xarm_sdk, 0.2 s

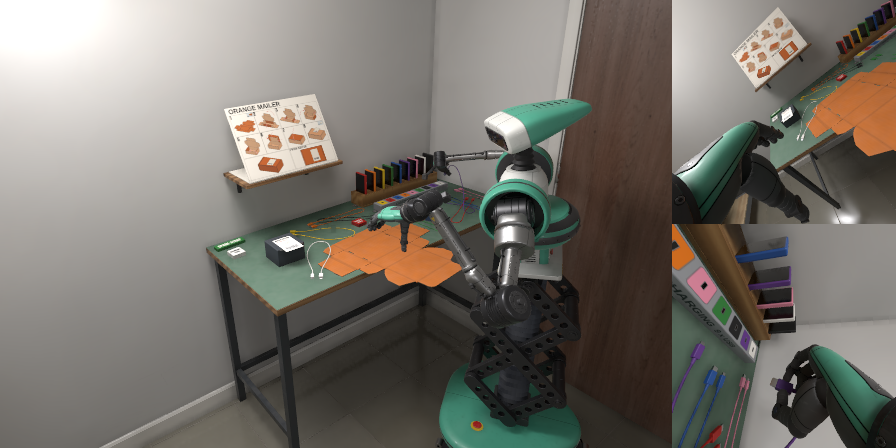R 397 -676 994, -43 -60 -67, 67 -71 21, 4, tips 18 34 106, 19 61 107, 6 45 63, -10 43 56, -22 41 51. L 370 342 1126, 24 -13 -96, -84 46 -27, 96, tips 15 12 123, 21 -106 124, 4 -106 125, -13 -107 122, -28 -104 102. Base. Camera -9 1572 1763, 37 -83 -42, -92 -39 -4
right.set_servo_cartesian([397.2, -676.1, 994.0, 162.8, 45.2, 31.1])
right.set_gripper_position(37)
right.move_thumb(18.2, 33.6, 105.7)
right.move_index(18.6, 60.8, 107.3)
right.move_middle(6.3, 44.8, 62.7)
right.move_ring(-10.2, 42.8, 56.3)
right.move_little(-21.8, 41.4, 50.8)
left.set_servo_cartesian([369.9, 341.8, 1125.7, -164.3, -0.2, -118.7])
left.set_gripper_position(850)
left.move_thumb(15.0, 12.0, 123.1)
left.move_index(21.1, -105.7, 124.2)
left.move_middle(4.0, -106.2, 125.3)
left.move_ring(-12.6, -106.9, 121.5)
left.move_little(-28.2, -104.4, 102.2)
base.move(0.0, 0.0, 0.0)

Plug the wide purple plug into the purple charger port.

right.set_servo_cartesian([387.2, -689.9, 1005.7, 168.7, 57.8, 43.5])
right.set_gripper_position(1)
right.move_thumb(18.2, 36.8, 104.2)
right.move_index(19.1, 56.4, 104.8)
right.move_middle(6.3, 44.1, 63.2)
right.move_ring(-10.6, 42.2, 56.2)
right.move_little(-21.3, 41.2, 51.1)
left.set_servo_cartesian([369.9, 342.0, 1125.7, -164.3, -0.2, -118.7])
base.move(0.0, -0.1, 0.0)
